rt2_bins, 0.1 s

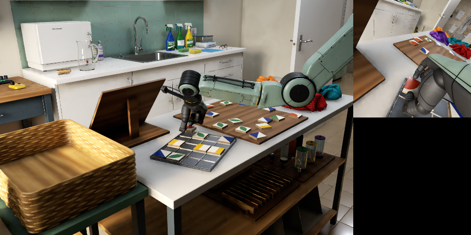R 602 387 31, 19 12 -98, 53 -85 0, 26, tips 21 25 129, 22 86 131, 8 54 76, -14 51 67. Base. Camera -402 1028 488, 82 -48 -32, -51 -86 -2

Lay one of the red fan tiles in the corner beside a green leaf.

0 127 128 125 128 128 128 232 128 128 128 128 128 128 128 128 128 128 128 128 128 128 128
